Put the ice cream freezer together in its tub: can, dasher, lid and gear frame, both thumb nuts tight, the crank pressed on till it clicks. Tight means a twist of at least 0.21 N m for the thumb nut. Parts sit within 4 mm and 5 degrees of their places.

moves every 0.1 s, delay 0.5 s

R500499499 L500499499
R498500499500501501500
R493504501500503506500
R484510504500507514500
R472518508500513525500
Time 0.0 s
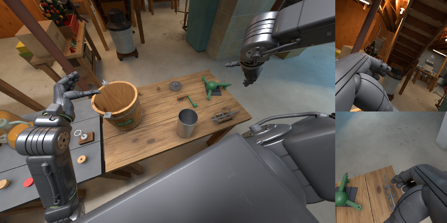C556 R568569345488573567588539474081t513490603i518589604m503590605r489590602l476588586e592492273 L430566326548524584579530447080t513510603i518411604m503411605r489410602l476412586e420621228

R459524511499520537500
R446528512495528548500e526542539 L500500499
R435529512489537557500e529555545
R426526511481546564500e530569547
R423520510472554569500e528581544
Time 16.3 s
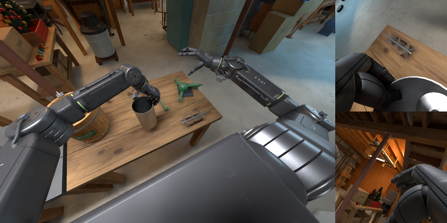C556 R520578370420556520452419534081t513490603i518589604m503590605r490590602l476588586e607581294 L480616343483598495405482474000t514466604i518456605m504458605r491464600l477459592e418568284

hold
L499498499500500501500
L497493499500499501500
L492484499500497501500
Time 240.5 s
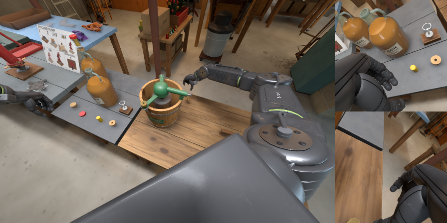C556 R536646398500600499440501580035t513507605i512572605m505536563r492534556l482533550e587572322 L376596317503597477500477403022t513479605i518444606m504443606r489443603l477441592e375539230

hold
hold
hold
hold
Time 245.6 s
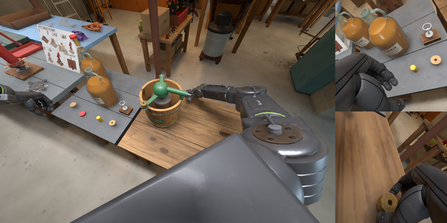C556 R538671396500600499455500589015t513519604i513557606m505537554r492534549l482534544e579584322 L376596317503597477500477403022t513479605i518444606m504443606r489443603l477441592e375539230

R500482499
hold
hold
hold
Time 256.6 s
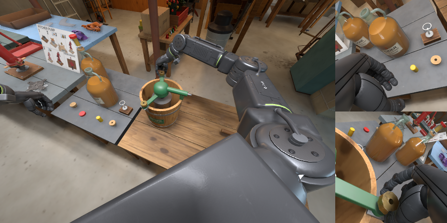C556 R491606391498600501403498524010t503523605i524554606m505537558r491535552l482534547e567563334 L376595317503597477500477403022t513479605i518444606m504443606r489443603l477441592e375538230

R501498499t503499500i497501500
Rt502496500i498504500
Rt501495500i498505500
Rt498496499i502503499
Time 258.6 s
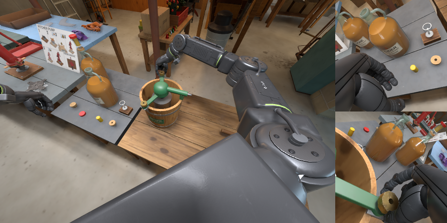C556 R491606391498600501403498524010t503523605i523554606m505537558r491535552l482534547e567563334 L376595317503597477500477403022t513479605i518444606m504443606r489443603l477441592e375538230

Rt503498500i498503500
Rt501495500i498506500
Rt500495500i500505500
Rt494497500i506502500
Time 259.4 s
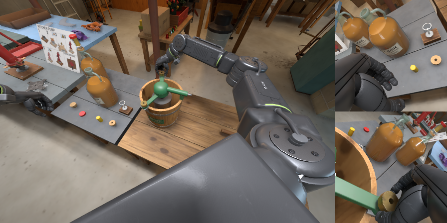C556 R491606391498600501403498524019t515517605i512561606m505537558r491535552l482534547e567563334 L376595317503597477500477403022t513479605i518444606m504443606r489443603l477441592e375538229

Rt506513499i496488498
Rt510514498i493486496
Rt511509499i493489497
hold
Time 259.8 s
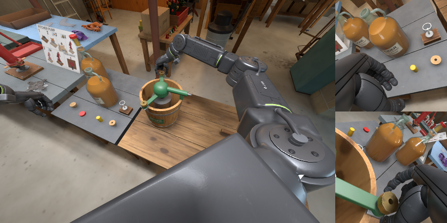C556 R491606391498600501403498524017t500518605i526559606m505537558r491535552l482534547e567563334 L376595317503597477500477403022t513479605i518444606m504443606r489443603l477441592e375538230

Rt511508498i493489496
Rt511509498i492489496
Rt512510497
Rt512511497i492489496
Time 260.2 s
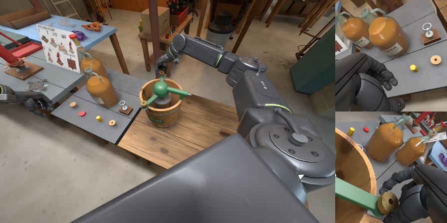C556 R491606391498600501403498524007t500525605i527553605m505537558r491535552l482534547e567563334 L376595317503597477500477403022t513479605i518444606m504443606r489443603l477441592e375538230

Rt512512496
Rt511513496i495487495
Ri498487496
Rt503499500i497501500
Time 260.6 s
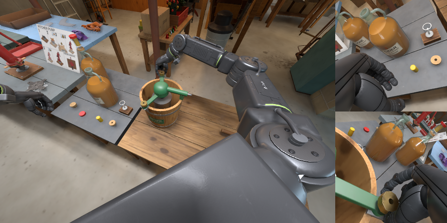C556 R491606391498600500403498524011t504522605i522555606m505537558r491535552l482534547e567563334 L376595317503597477500477403022t513479605i518444606m504443606r489443603l477441592e375538229

Rt502496500i498504500
Rt502495500i499505500
Rt497497500i503503500
Rt490500500i510500500
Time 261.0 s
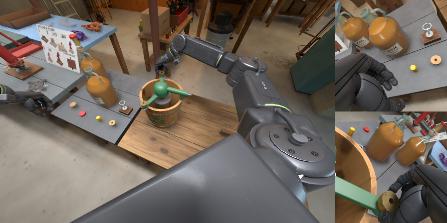C556 R491606391498600500403498524015t512520604i514557606m505537558r491535552l482534547e567563334 L376595317503597477500477403022t513479605i518444606m504443606r489443603l477441592e375538229

Rt484504500i514496500
Rt486507500i514494500
Rt493508500i506492499
Rt502511499i498489498
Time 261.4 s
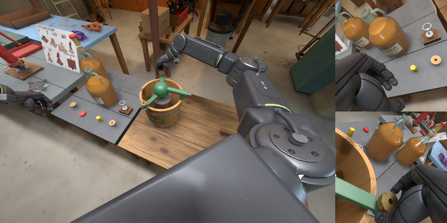C556 R491606391498600501403498524021t515516604i512561606m505537558r491535552l482534547e567563334 L376595317503597477500477403022t513479605i518444606m504443606r489443603l477441592e375538230

Rt509514499i493486497
R501500499t512510499i493488497
hold
Rt511508499i493490496
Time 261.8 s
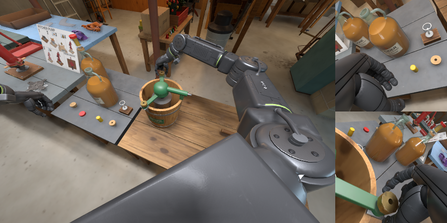C556 R491606391498600501403498524015t498520605i528557606m505537558r491535552l482534547e567563334 L376595317503597477500477403022t513479605i518444606m504443606r489443603l477441592e375538230

Rt511509498i493489496
Rt511509497i492489495
Rt512510497i493489496
Rt512511497i494488496
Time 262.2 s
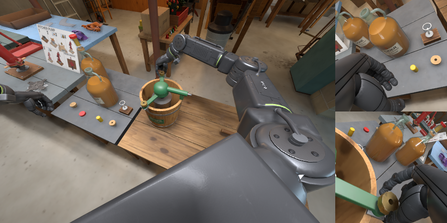C556 R491606391498600501403498524008t500525605i526553606m505537558r491535552l482534547e567563334 L376595317503597477500477403022t513479605i518444606m504443606r489443603l477441592e375538230

Rt511513497i495487496
Ri496487496
Rt504499500i496500500
Rt502497500i498503500
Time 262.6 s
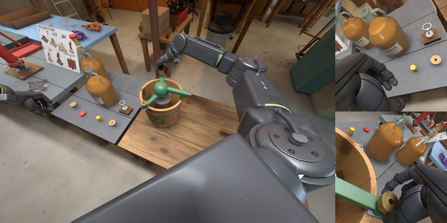C556 R491606391498600501403498524012t505522604i521556606m505537558r491535552l482534547e567563334 L376595317503597477500477403022t513479605i518444606m504443606r489443603l477441592e375538230

Rt501495500i499505500
Rt499496499i501503499
Rt492498500i507501500
Rt486502500i513497500
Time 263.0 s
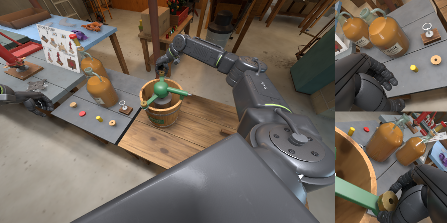C556 R491606391498600500403498524014t514520605i513557605m505537558r491535552l482534547e567563334 L376595317503597477500477403022t513479605i518444606m504443606r489443603l477441592e375538229

Rt485506500i515494500
Rt490508500i509493500
Rt499510500i501491499
Rt507513499i495488497
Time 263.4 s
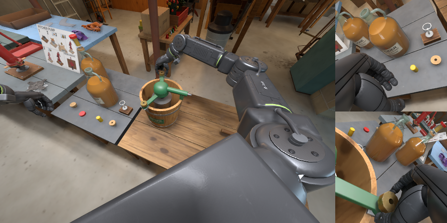C556 R491606391498600501403498524021t514516604i513562605m505537558r491535552l482534547e567563334 L376595317503597477500477403022t513479605i518444606m504443606r489443603l477441592e375538230

Rt510514498i493486496
Rt511508499i494489497
Ri493490497
Rt511508498
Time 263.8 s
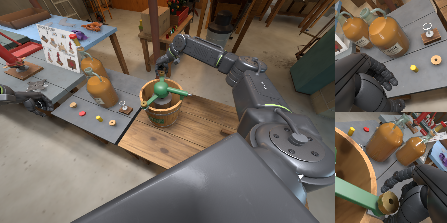C556 R491606391498600501403498524013t498521605i528556606m505537558r491535552l482534547e567563334 L376595317503597477500477403022t513479605i518444606m504443606r489443603l477441592e375538230

Rt511509498i492490496
Rt512510497i493490496
Rt512511497i493489496
Rt511512496i494488496
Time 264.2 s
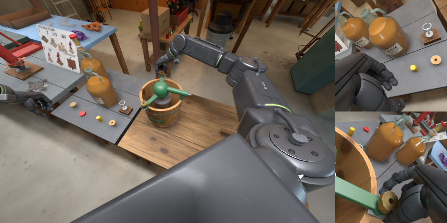C556 R491606391498600501403498524007t501525605i527553605m505537558r491535552l482534547e567563334 L376595317503597477500477403022t513479605i518444606m504443606r489443603l477441592e375538230

Ri495487496
Rt508513496
Rt503498500i498502500
Rt501495500i499505500
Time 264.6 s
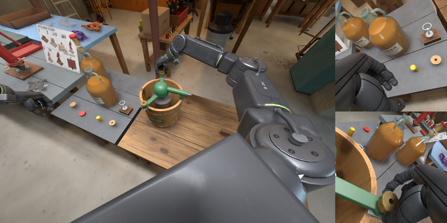C556 R491606391498600501403498524012t507522605i520556606m505537558r491535552l482534547e567564334 L376595317503597477500477403022t513479605i518444606m504443606r489443603l477441592e375538229

Rt500495500i500505500
Rt495497500i505503500
Rt489500500i511499500
Rt484505500i514495500
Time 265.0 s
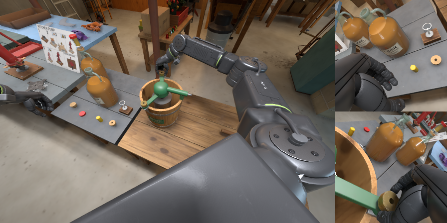C556 R491607391498600500403498524014t514520604i512557605m505537558r491535552l482534547e567564334 L376595317503597477500477403022t513479605i518444606m504443606r489443603l477441592e375538229

Rt486507500i512494500
Rt495509500i505492499
Rt504512499i497489498
Rt510514498i493486496
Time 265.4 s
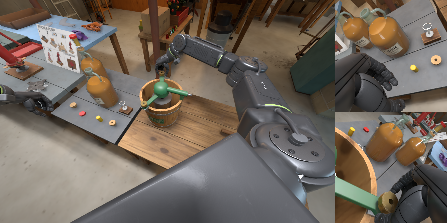C556 R491606391498600501403498524022t512515605i515562606m505537558r491535552l482534547e567563334 L376595317503597477500477403022t513479605i518444606m504443606r489443603l477441592e375538230

Rt511509499i493488497
Rt511508499i493489497
Rt511508499
Rt511509498i493489496
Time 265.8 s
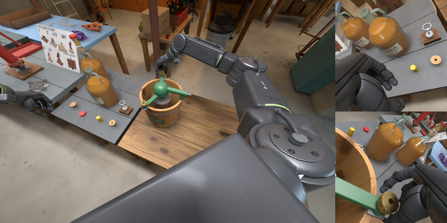C556 R491606391498600501403498524010t498523605i528554605m505537558r491535552l482534547e567563334 L376595317503597477500477403022t513479605i518444606m504443606r489443603l477441592e375538230

Rt511510497i492489495
Rt512511497i492489496
Rt512512497i493488496
Rt511513496i495487496
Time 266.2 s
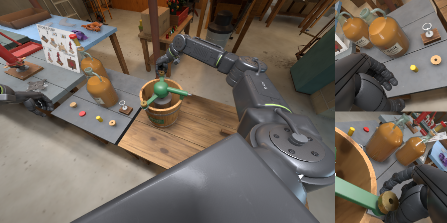C556 R491606391498600501403498524009t502524605i526554606m505537558r491535552l482534547e567563334 L376595317503597477500477403022t513479605i518444606m504443606r489443603l477441592e375538229

hold
Rt503499500i497501500
Rt502496500i499504500
Rt501495500i499505500
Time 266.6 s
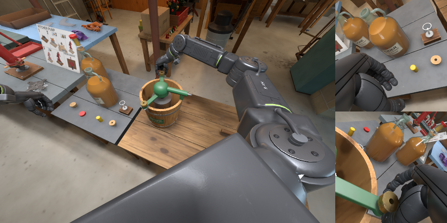C556 R491607391498600500403498524013t508521605i518556606m505537558r491535552l482534547e567564334 L376595317503597477500477403022t513479605i518444606m504443606r489443603l477441592e375538229

Rt497497500i502503500
Rt491499500i508500500
Rt485503500i514496500
Rt485506500i514494500
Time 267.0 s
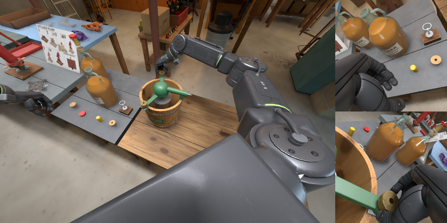C556 R491607391498600500403498524016t514519605i512558606m505537558r491535552l482534547e567563334 L376595317503597477500477403022t513479605i518444606m504443606r489443603l477441592e375538229

Rt491508499i508493499
Rt501511499i500490498
Rt508514499i494487497
Rt509513498i492486496
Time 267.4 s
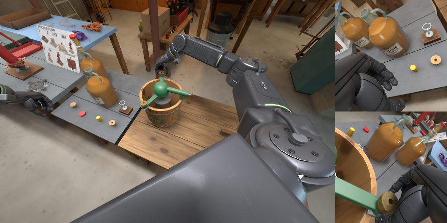C556 R491606391498600501403498524021t509516605i518561606m505537558r491535552l482534547e567563334 L376595317503597477500477403022t513479605i518444606m504443606r489443603l477441592e375538230

Rt511509499i493489497
Rt512508499
Rt512508499i492490496
Rt512509498
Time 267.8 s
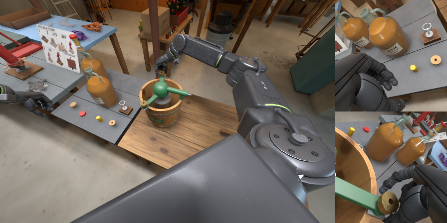C556 R491606391498600501403498524008t499525604i528553605m505537558r491535552l482534547e567563334 L376595317503597477500477403022t513479605i518444606m504443606r489443603l477441592e375538230

Rt512510497i492489495
Rt511512497i493488496
Rt511513496i494487496
Rt509513496
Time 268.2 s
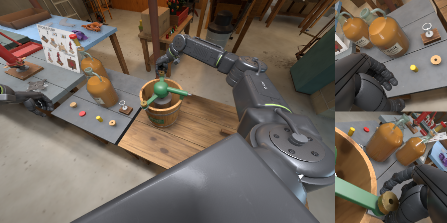C556 R491606391498600501403498524009t501524604i526554606m505537558r491535552l482534547e567563334 L376595317503597477500477403022t513479605i518444606m504443606r489443603l477441592e375538230

Rt507514496i499486496
Rt502498500i498501500
Rt501495500i498504500
Rt499495500i500504500
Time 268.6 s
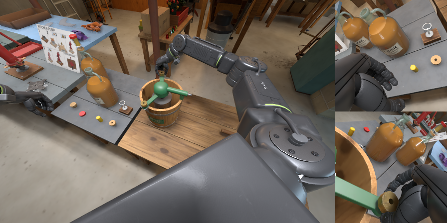C556 R491606391498600500403498524014t509521605i517557606m505537558r491535552l482534547e567564334 L376595317503597477500477403022t513479605i518444606m504443606r489443603l477441592e375538229

Rt494497500i506502500
Rt487501500i512498500
Rt485505500i515495500
Rt489507500i511493500
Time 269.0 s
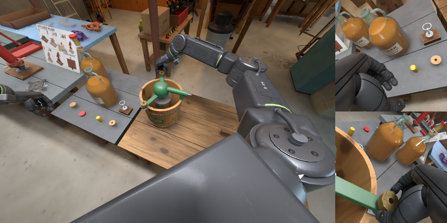C556 R491606391498600500403498524017t514519605i512559606m505537558r491535552l482534547e567563334 L376595317503597477500477403022t513479605i518444606m504443606r489443603l477441592e375538229

Rt497509500i503492499
Rt505512499i495488497
Rt509514498i492486496
Rt511509499i494489497
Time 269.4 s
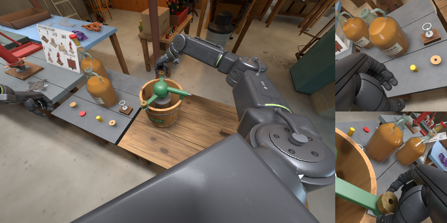C556 R491606391498600501403498524020t505516605i521561606m505537558r491535552l482534547e567563334 L376595317503597477500477403022t513479605i518444606m504443606r489443603l477441592e375538230

Ri494490497
Rt511508499i493490497
Rt511509498i492490496
Rt512510497i493489496
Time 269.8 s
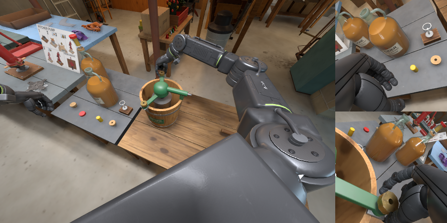C556 R491606391498600501403498524007t500525605i527553605m505537558r491535552l482534547e567563334 L376595317503597477500477403022t513479605i518444606m504443606r489443603l477441592e375538230

Rt511511497i493489496
Rt511512496
Rt510513496i495487496
hold
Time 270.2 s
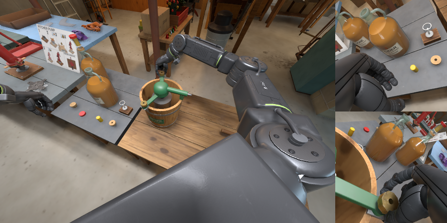C556 R491606391498600501403498524010t503523605i524554606m505537558r491535552l482534547e567563334 L376595317503597477500477403022t513479605i518444606m504443606r489443603l477441592e375538230

Rt503499500i497501500
Rt502496500i499504500
Rt501495500i499505500
Rt496497500i503503500
